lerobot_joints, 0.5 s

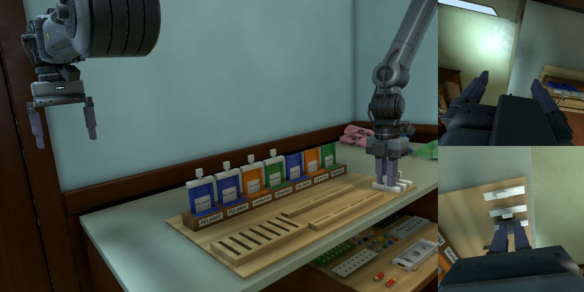R joints 26 61 -95 77 -22 -13 8, 222 -466 37, 0 0 -100, -100 0 0, 18. L joints 16 1 3 83 3 -100 -5, 526 277 259, 0 0 -100, 0 -100 0, 94. Torso joints 693. Base. Camera -225 380 349, 82 -54 -20, -56 -82 -9
{"right_j1.pos": 26.3, "right_j2.pos": 61.4, "right_j3.pos": -95.1, "right_j4.pos": 76.8, "right_j5.pos": -22.4, "right_j6.pos": -13.2, "right_j7.pos": 8.1, "right_grip.pos": 19, "left_j1.pos": 16.3, "left_j2.pos": 1.2, "left_j3.pos": 2.7, "left_j4.pos": 83.2, "left_j5.pos": 2.5, "left_j6.pos": -99.6, "left_j7.pos": -5.4, "left_grip.pos": 100, "t1.pos": 692.5, "forward.pos": 0.0, "left.pos": 0.0, "turn_left.pos": 0.0}

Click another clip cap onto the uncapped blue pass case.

{"right_j1.pos": 26.8, "right_j2.pos": 63.3, "right_j3.pos": -94.2, "right_j4.pos": 80.0, "right_j5.pos": -23.8, "right_j6.pos": -14.5, "right_j7.pos": 10.0, "right_grip.pos": 0, "left_j1.pos": 16.3, "left_j2.pos": 1.2, "left_j3.pos": 2.7, "left_j4.pos": 83.2, "left_j5.pos": 2.5, "left_j6.pos": -99.6, "left_j7.pos": -5.4, "left_grip.pos": 100, "t1.pos": 692.5, "forward.pos": 0.0, "left.pos": 0.1, "turn_left.pos": 0.0}
